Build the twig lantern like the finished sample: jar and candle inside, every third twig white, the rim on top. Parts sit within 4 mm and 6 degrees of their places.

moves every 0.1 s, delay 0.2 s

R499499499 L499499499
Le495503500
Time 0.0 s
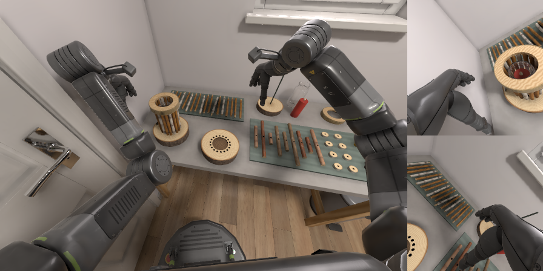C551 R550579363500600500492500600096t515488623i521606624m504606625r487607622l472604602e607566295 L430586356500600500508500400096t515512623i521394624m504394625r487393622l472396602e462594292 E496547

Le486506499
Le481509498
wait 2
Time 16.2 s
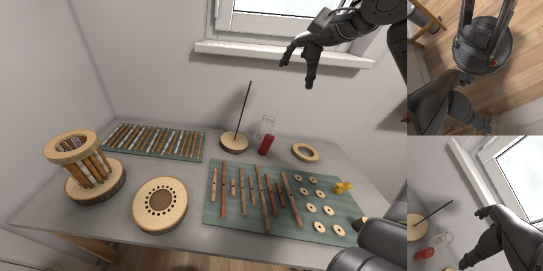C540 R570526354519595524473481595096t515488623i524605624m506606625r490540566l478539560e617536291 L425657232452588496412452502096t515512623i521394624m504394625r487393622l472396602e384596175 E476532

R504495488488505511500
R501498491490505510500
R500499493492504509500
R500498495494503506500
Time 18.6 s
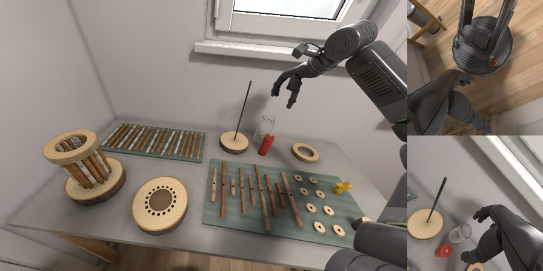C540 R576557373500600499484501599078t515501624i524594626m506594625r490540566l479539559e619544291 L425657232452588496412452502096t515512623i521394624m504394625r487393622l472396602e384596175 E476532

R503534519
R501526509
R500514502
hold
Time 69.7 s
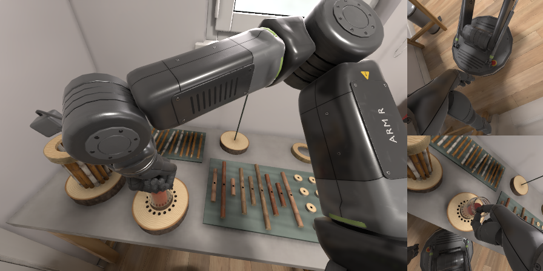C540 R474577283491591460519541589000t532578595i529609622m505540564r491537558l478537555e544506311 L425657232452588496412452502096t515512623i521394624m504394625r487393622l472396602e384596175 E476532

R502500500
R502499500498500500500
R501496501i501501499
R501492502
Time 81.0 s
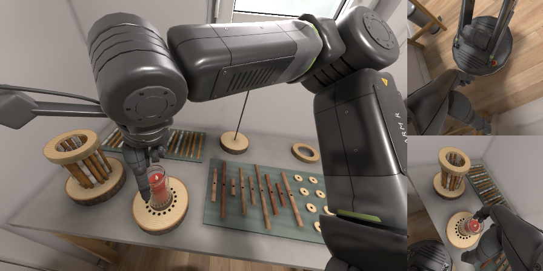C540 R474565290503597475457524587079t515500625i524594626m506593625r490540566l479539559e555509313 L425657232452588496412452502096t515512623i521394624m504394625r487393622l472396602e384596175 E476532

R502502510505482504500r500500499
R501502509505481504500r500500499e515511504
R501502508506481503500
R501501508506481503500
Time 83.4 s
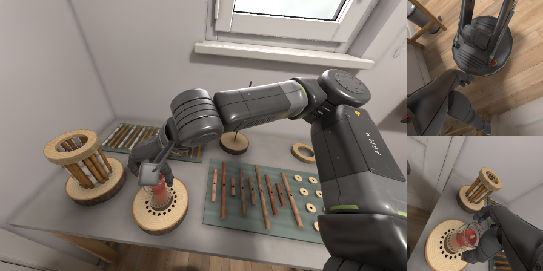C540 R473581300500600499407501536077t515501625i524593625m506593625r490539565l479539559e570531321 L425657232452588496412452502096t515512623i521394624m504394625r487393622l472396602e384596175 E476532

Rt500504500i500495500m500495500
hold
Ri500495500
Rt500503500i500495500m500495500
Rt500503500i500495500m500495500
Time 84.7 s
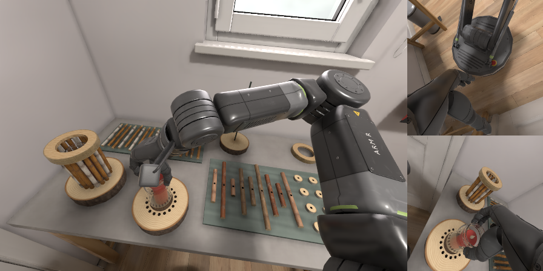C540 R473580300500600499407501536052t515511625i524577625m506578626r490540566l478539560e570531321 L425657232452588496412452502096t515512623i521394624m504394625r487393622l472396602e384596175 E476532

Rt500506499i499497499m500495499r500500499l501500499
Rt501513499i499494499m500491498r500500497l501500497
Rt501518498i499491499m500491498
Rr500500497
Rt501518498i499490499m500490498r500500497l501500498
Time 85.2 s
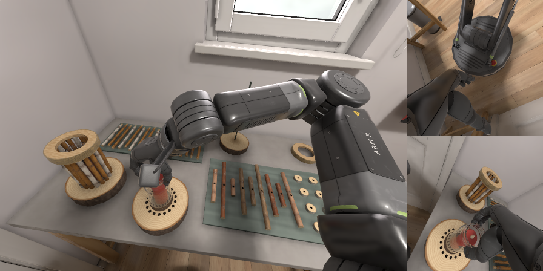C540 R473581300500600499407501536050t515512624i524576625m506578625r490540565l479539559e570531321 L425657232452588496412452502096t515512623i521394624m504394625r487393622l472396602e384596175 E476532

Rl501500498
Ri499490498r500500497l500500498
Rr500500497l500500498
hold
Rr500501498l500501498
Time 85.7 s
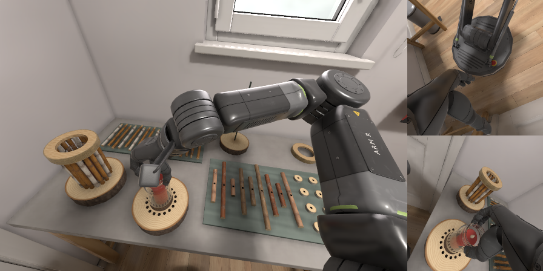C540 R473581300500600499407501536048t515513624i524575625m506577625r490540560l479539555e570531321 L425657232452588496412452502096t515512623i521394624m504394625r487393622l472396602e384596175 E476532

R501498500
R501498498
R502498497r499501499l500501498
R502498497
R501498498
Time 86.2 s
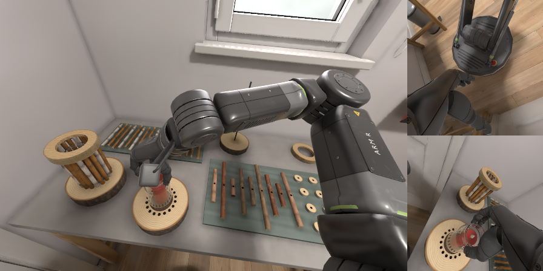C540 R474580300500600499407501536048t515513624i524575625m506577625r490541558l479540553e570531321 L425657232452588496412452502096t515512623i521394624m504394625r487393622l472396602e384596175 E476532

R501499499r500501499l500501499
R501501499
hold
hold
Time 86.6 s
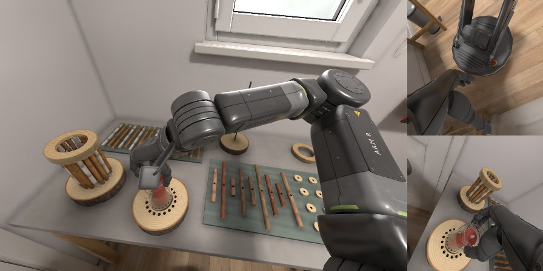C540 R474580300500600499407500536048t515513624i524575625m506577625r490542557l478542551e570531321 L425657232452588496412452502096t515512623i521394624m504394625r487393622l472396602e384596175 E476532

hold
Rt500509499i499495499m500495499
Rt500499500i500499500m500499500
Ri500501500m500501500
R501500500t500499500i500502500m500502500
Rt500499500i500503500m500503500
Rt500498500i500503500m500503500
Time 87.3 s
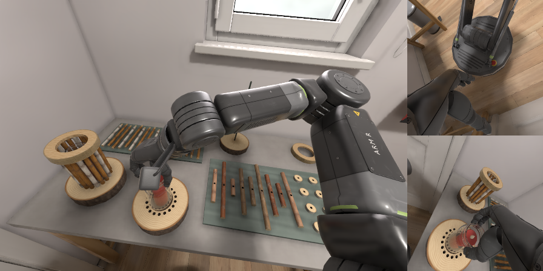C540 R474581300500600499407500536051t515510624i524576625m506578625r490542556l478542551e570531321 L425657232452588496412452502096t515512623i521394624m504394625r487393622l472396602e384596175 E476532

Rt500493500i500511500m500510500r500500503l500498503
Rt500494500i499513500r500499504l500499503
Rt500496500i499509500r500497505l501498506
Ri500502500m500502500r500499506l501500504
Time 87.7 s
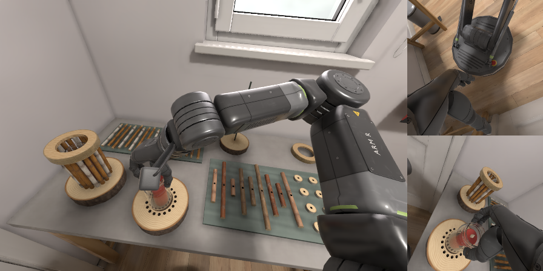C540 R474581300500600499407501536062t515507624i524584625m506584626r490542558l478541552e570531321 L425657232452588496412452502096t515512623i521394624m504394625r487393622l472396602e384596175 E476532

R501497500t500501500l500500503
R501493500t500501500r500501503l500500502
R501488500r500500502
R500483500r500500502
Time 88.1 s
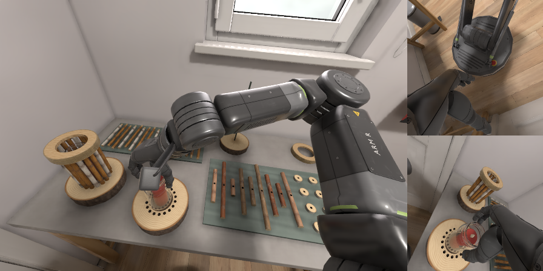C540 R474580300500600499407501536069t515505624i524589625m506589625r490540564l478540557e570531321 L425657232452588496412452502096t515512623i521394624m504394625r487393622l472396602e384596175 E476532

R500480500l500500501
R500478500
R501480500
R501484500l501499501
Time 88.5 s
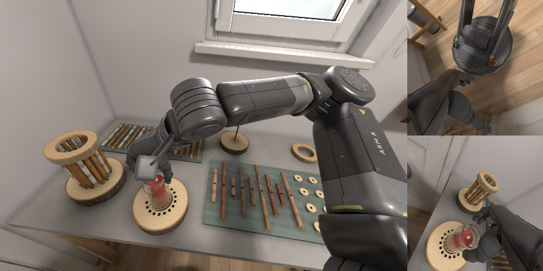C540 R474574300500600499407501536068t515505624i524589625m506589625r490540566l478540558e571528320 L425657232452588496412452502096t515512623i521394624m504394625r487393622l472396602e384596175 E476532

R501490500
hold
hold
hold
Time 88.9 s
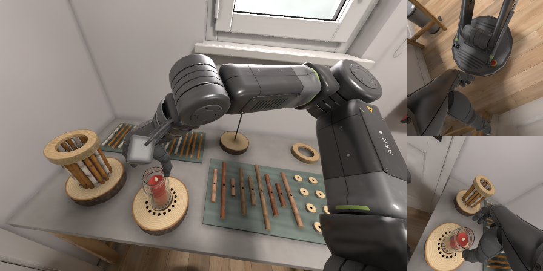C540 R474568300500600499407501536068t515505624i524589625m506589625r490540566l479539559e571526319 L425657232452588496412452502096t515512623i521394624m504394625r487393622l472396602e384596175 E476532

Rt500499500i499501500m500499500
Rt500496501i498505501m499487496
Rt500490500i495511500m499465480
Rt500486499i494513499m499459462
Rt500487498i493511498m500470458
Ri496506498m500489471
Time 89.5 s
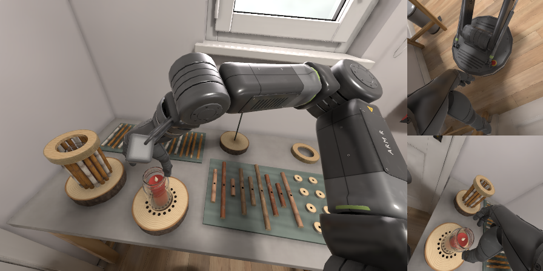C540 R474568300500600499407501536067t515499625i521597626m506564615r490540566l479539559e571526319 L425657232452588496412452502096t515512623i521394624m504394625r487393622l472396602e384596175 E476532

Rm501497488
Rm501499494
Rm501499496
hold
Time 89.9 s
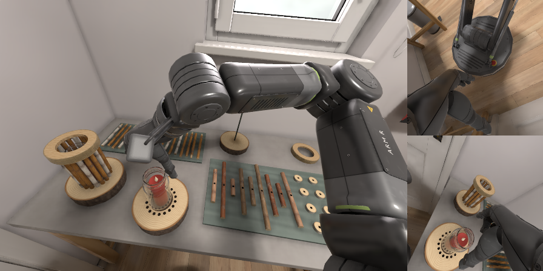C540 R474568300500600499407501536070t515488623i516602625m506544578r490540566l479539559e571526319 L425657232452588496412452502096t515512623i521394624m504394625r487393622l472396602e384596175 E476532

R504499505501499500500t500509501i499496500e504499498
R510499517503496499500t500515501i499490500e514502497
R517499531506494499500t500515501i499490500
R523499542507493498500t500513500i500494499
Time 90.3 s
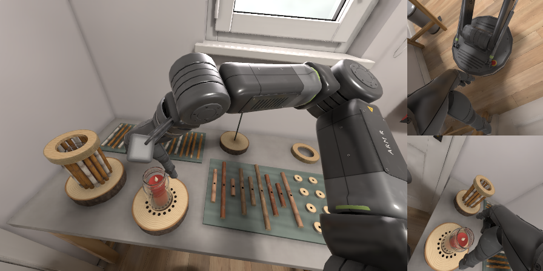C540 R474568301501600500406501535063t515492624i515598626m506544575r490540566l479539559e573526319 L425657232452588496412452502096t515512623i521394624m504394625r487393622l472396602e384596175 E476532

R526500547507493498500t500513500i500493499
R526500550507493498500t500514500i500489500
R526500550507493499500t500513500i500489500
R526500550508493499500t500510500i500488500
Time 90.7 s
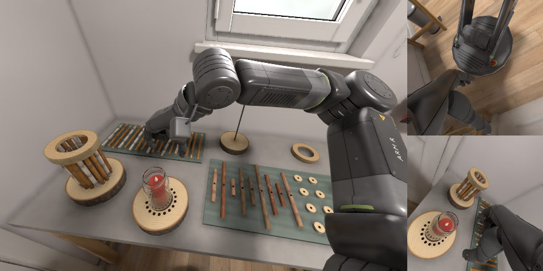C540 R483569318502600509403500526041t515510624i515587625m506544575r490540566l479539559e584533317 L425658232452588496412452502096t515512623i521394624m504394625r487393622l472396602e384596175 E476532

R526502548508493498500t500509500i500488500
R525506547508493498500t500508500i500487500e516509494
R522512542506494498500t500509500i500487500
R517519532504496499500t500505500i500494500
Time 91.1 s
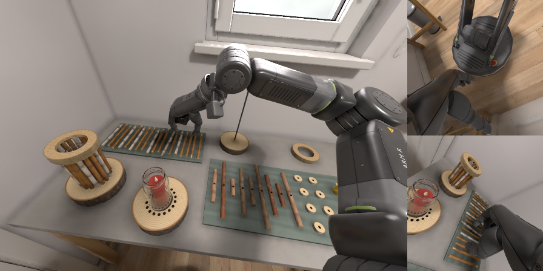C540 R493569339503598519401500516020t515523624i515572626m506544575r490540566l479539559e591538315 L425657232452588496412452502096t515512623i521394624m504394625r487393622l472396602e384596175 E476532

R512525521t500503500i500495500
R508530513502499500500i500497499
R505532508t500505498i501492498m500500499r500500499l500500499
R503533505t500503500i500499500r500499500l500500501
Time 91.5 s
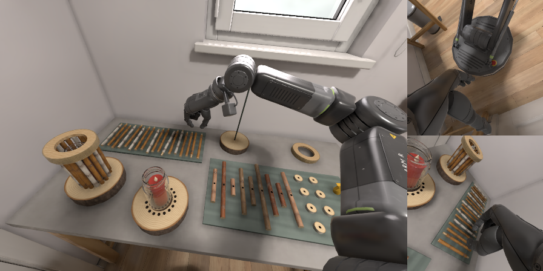C540 R499578351503597524401501512009t515529625i515563626m507544575r490540566l479539559e595543314 L425657232452588496412452502096t515512623i521394624m504394625r487393622l472396602e384596175 E476532

R503534504t500504499i500496499r500500499l500500499
R503534503t501507498i501494498m500500497r500500497l500500498
R503533503t500499500i500502500m500500501r500501500l501500500e503509499
R503534503t500498501i499505501r500500501l500500501
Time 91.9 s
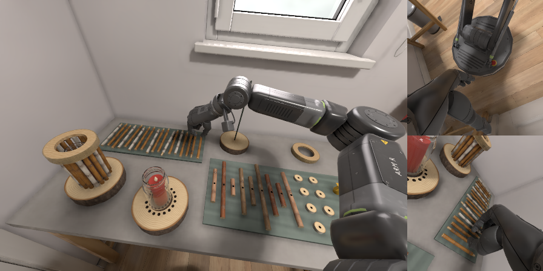C540 R501591353503597525401500511003t515533624i516558625m507544574r490540566l479539559e596549314 L425657232452588496412452502096t515512623i521394624m504394625r487393622l472396602e384596175 E476532

R502532504
R502531503
R502523502
R502512501
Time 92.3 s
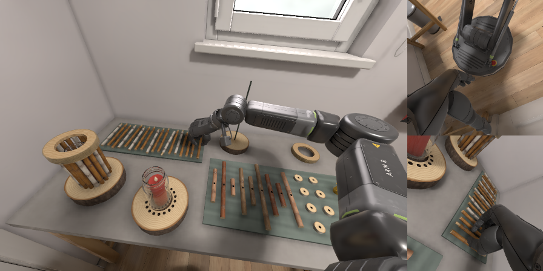C540 R502603354503597525401500511005t515532624i516561625m507544575r490540566l479539559e596551314 L425657232452588496412452502096t515512623i521394624m504394625r487393622l472396602e384596175 E476532

hold
hold
hold
hold
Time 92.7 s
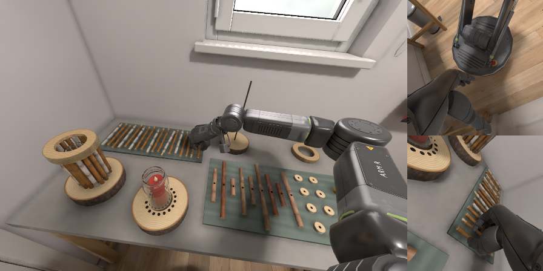C540 R502610355503597525401500511006t515532624i515561625m507544575r490540566l478539559e596554314 L425657232452588496412452502096t515512623i521394624m504394625r487393622l472396602e384596175 E476532

hold
R499498499
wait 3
R499506496500499500500
R498513493501498500500
R498515493
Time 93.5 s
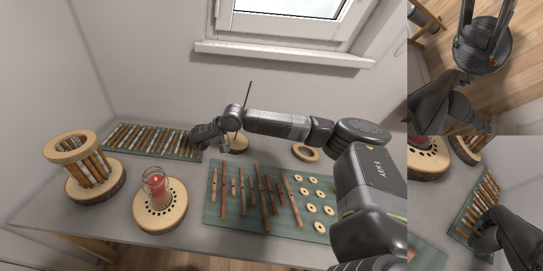C540 R502610355503597525401500511006t515532624i515561625m507544575r490540566l478539559e596554314 L425657232452588496412452502096t515512623i521394624m504394625r487393622l472396602e384596175 E476532

R499510496
R500505498
hold
hold
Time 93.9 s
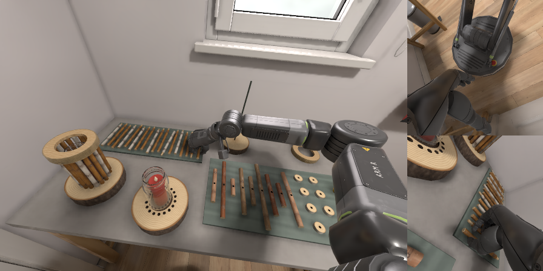C540 R501615353503597526400500509006t515532624i515561625m507544575r490540566l478539559e596556314 L425657232452588496412452502096t515512623i521394624m504394625r487393622l472396602e384596175 E476532

Rt500503500i500498500
Rt500505500i500496500
Rt500505500
R500500500t500505500i501496500
Rt500501500i500499500
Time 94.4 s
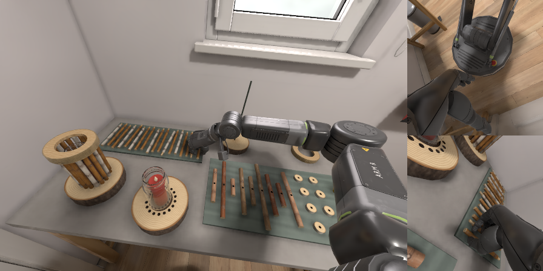C540 R501615353503597525400500509002t515535624i516559625m507544575r490540566l478539559e596556314 L425657232452588496412452502096t515512623i521394624m504394625r487393622l472396602e384596175 E476532

Rt500503499i500497499m500500498r500500499l501500499
R500499498i500497499m500500497r500500497l501500498
R500499493t500505499i500496499
R499499486i501496499m500500497r500500497l500500498
R499500482m500500497r500501498l500501498
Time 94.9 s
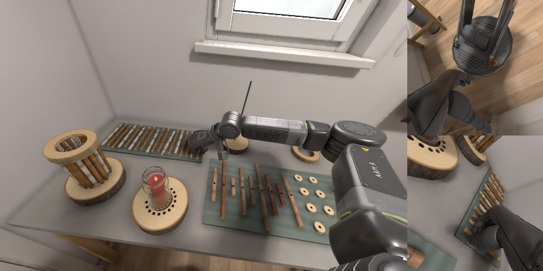C540 R501615353503597526400500509000t515536625i516558625m507544573r490540565l479539559e596556314 L425657232452588496412452502096t515512623i521394624m504394625r487393622l472396602e384596175 E476532

R498500482e503497498
R499500487
R499500492t501503499i500498499
R500500496t500501500i500499500
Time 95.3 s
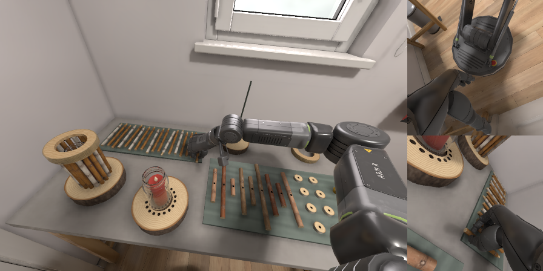C540 R500615347503597526400500509000t514537625i516557625m507544570r490541562l479540556e597556313 L425657232452588496412452502096t515512623i521394624m504394625r487393622l472396602e384596175 E476532

Rt500499500i500501500m500500501
Rt500498500i500501500
Rt501498500i500502500
Rt501497500i500503500
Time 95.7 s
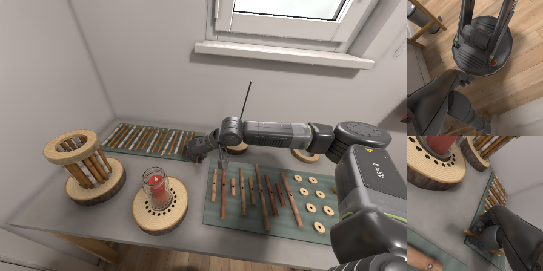C540 R500615345503597526400500509000t514537625i516558625m507544570r490541562l479540556e597556313 L425657232452588496412452502096t515512623i521394624m504394625r487393622l472396602e384596175 E476532

Rt501496500i500504500
hold
Rt500497500i499501500m500500501r500500502l500499501
Rm500500502l500499502
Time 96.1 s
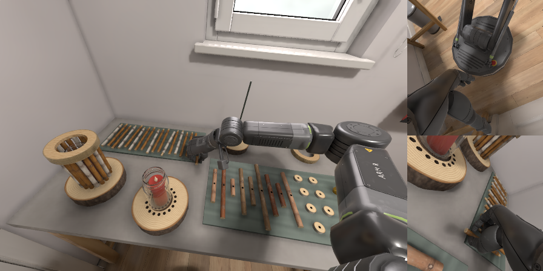C540 R500616345503597525400500509004t514534625i516561625m507544571r490541562l479540556e597556313 L425657232452588496412452502096t515512623i521394624m504394625r487393622l472396602e384596175 E476532

R500499499r500499503l500499503
R499498494m499500502r500500502l500500502
R499499488r500500502l500500502
R499501490m500500502
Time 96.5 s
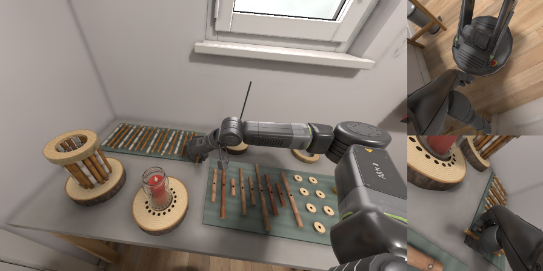C540 R500616344503597526400500509007t514531625i515562625m507544572r490540565l479539559e597556313 L425657232452588496412452502096t515512623i521394624m504394625r487393622l472396602e384596175 E476532

R500503495
R500503499m500500501
R500502499
hold
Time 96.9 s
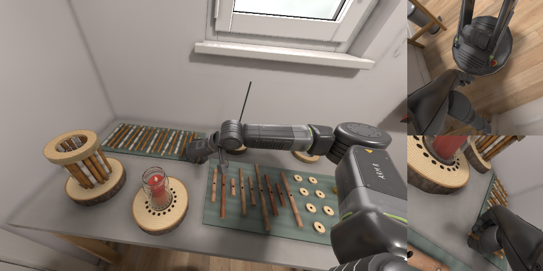C540 R500616342503597526400500509007t514531625i515562625m506544574r490541566l478539560e598556313 L425657232452588496412452502096t515512623i521394624m504394625r487393622l472396602e384596175 E476532

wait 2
R501499501
R501500502t500504500i500497500
R501499502t501506500i501495500
R500499501
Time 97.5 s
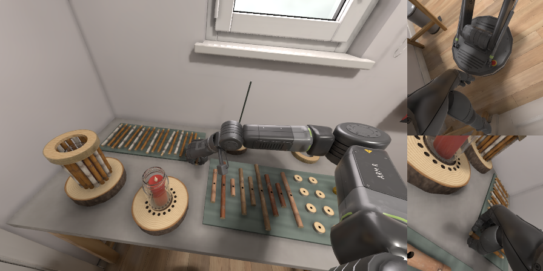C540 R500617342503597526400500509007t514531625i515562625m506544574r490541566l478539560e598557313 L425657232452588496412452502096t515512623i521394624m504394625r487393622l472396602e384596175 E476532

Rt500506500i500495500
Rt500502499i500498499m500500499
Rr500500499l501500499
Rm500500498r500500498l501500498
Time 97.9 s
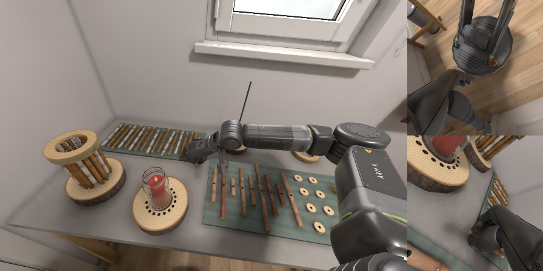C540 R500617343503597526400500509001t515535625i516559626m506544574r490541566l478539560e598557313 L425657232452588496412452502096t515512623i521394624m504394625r487393622l472396602e384596175 E476532

R500496499
R500492500501500500500
R500486501502500500500
R501482502504500500500
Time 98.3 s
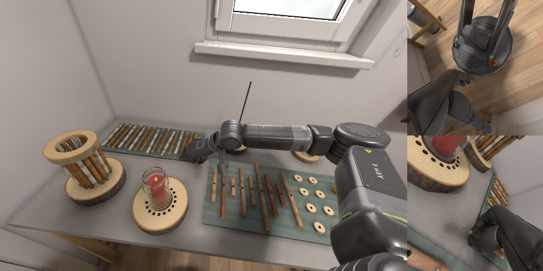C540 R500616343503597526400500509002t515535624i516559625m506544573r490541564l479539558e598556313 L425657232452588496412452502096t515512623i521394624m504394625r487393622l472396602e384596175 E476532

R501480503504500499500
R501479504505500499500
R501479505505500499500
R501480506506500500500
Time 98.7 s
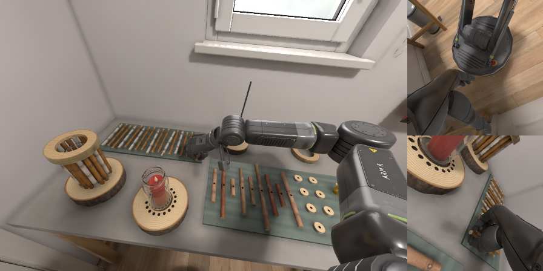C540 R500610344503595530400500509002t515535624i516559625m506544572r490541564l479539558e598555312 L425657232452588496412452502096t515512623i521394624m504394625r487393622l472396602e384596175 E476532

R501482507506500500500
R501482508506500499500
R501483508507500499500e499490500
R501484508507500499500e499491500
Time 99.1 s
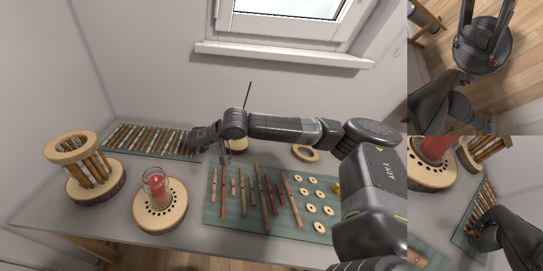C540 R500602347504593538400500509002t515535624i516559625m506544572r490541564l479539558e599552312 L425657232452588496412452502096t515512623i521394624m504394625r487393622l472396602e384596175 E476532

R501485508508500499500
R501486508508500499500
R501487508509500499500
R501487508509500500500
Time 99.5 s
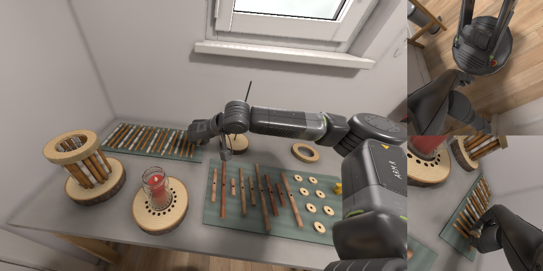C540 R501596351505588547400501509002t515535624i516559625m506544572r490541564l479539558e599549312 L425657232452588496412452502096t515512623i521394624m504394625r487393622l472396602e384596175 E476532

R501488508510500499500
R501490508510500499500
R501491508511500499500
R501492508511500499500
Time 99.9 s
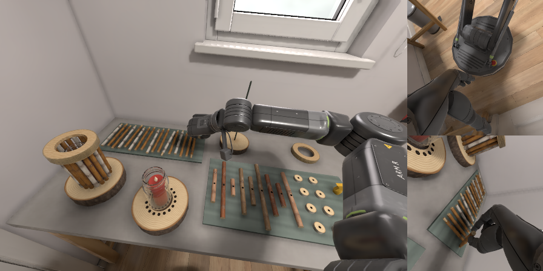C540 R501591354506582556400500509002t515535624i516559625m506544572r490541564l479539558e599549312 L425657232452588496412452502096t515512623i521394624m504394625r487393622l472396602e384596175 E476532

R501492507511500499500
R501493507511500499500
hold
R500498501503500500500
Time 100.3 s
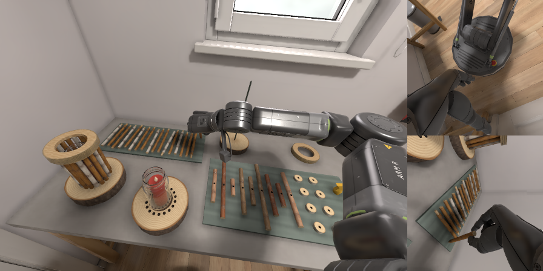C540 R502587358507572569400500509002t515535624i516559625m506544572r490541564l479539558e599549312 L425657232452588496412452502096t515512623i521394624m504394625r487393622l472396602e384596175 E476532

hold
hold
hold
hold
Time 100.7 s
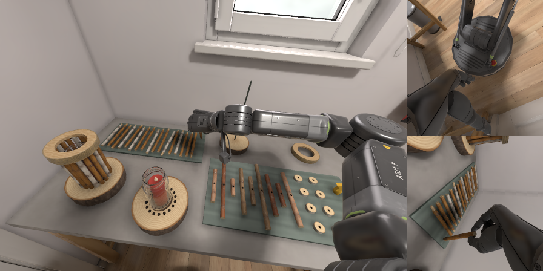C540 R502587359507569572400500510002t515535624i516559625m506544572r490541564l479539558e599550312 L425657232452588496412452502096t515512623i521394624m504394625r487393622l472396602e384596175 E476532

hold
R500500500
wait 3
R501499499t501504499i501496499m500500499
R501497499499500500500t501509498i501492498m500500498r500500498l500501499
R500489500495500500500t502512496i502489496m500500497r500500497l500500497
R499478500490500501500t501512496m500500497
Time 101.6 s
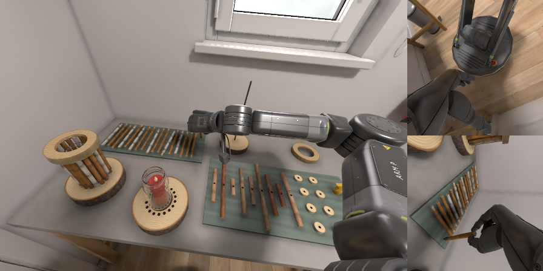C540 R502587359507569572400500509002t515535624i516558625m506544572r490541564l479539558e599550312 L425657232452588496412452502096t515512623i521394624m504394625r487393622l472396602e384596175 E476532

R497472495487500502500t501512496i502489496m500500497r500500497l500500498
R495473488486500502500m500500497r500500497l500501498
R492477479485500502500m500500497l501501498
R491481472485500502500m500500497r499501497l500501498e494486502
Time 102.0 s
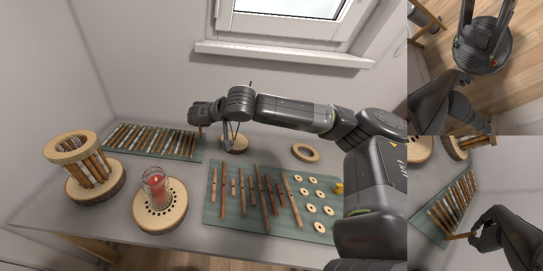C540 R501578357505580560400500509000t515536624i516558625m506544568r491540560l479540554e598545312 L425657232452588496412452502096t515512623i521394624m504394625r487393622l472396602e384596175 E476532

R491483469486500502500e492486502
R490485468486500502500m500500497l500501498
R490486469486500502500
R491487469485500501500m500501498r500501499l500501499
